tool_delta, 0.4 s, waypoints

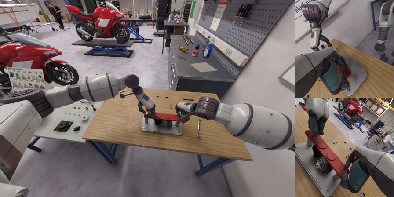R 220 558 389, 3 100 0, -23 1 97, 6, tips 24 39 133, 26 77 135, 8 54 92. L -7 556 417, -2 100 1, -90 -2 44, 5, tips 24 -40 134, 27 -77 135, 9 -54 93. Base. Camera 670, 0 70 72, 100 0 0

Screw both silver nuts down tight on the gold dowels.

R501501501499502429499t500501500i500500500m500500500 L500501500502500429501t500501500i500500500m500500499 B500500500
